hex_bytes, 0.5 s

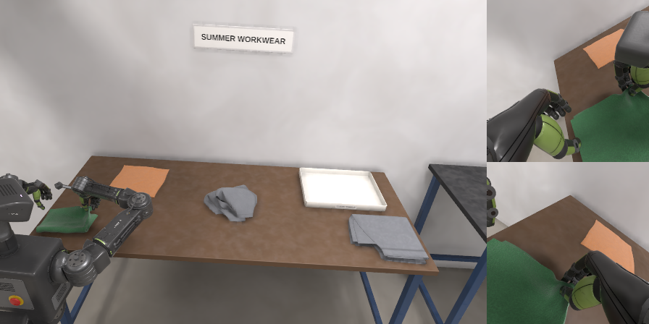R -686 1099 1330, -13 99 -5, -5 5 100, 1, tips 16 39 123, 20 55 126, 2 54 126, -13 48 122, -27 50 110. L -847 1041 1289, 17 98 8, 3 8 -100, 49, tips 15 -15 124, 21 -79 125, 4 -79 125, -13 -79 121, -28 -82 109. Base. Camera 1154, 2 52 85, 100 -5 0

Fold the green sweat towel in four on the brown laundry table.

81C6C36A8800800800FFF80481C7FA8007E47F48027F48017FF7F37FF8008008008008008008008008007CD800800800800800800800800800800800800800800800800800800
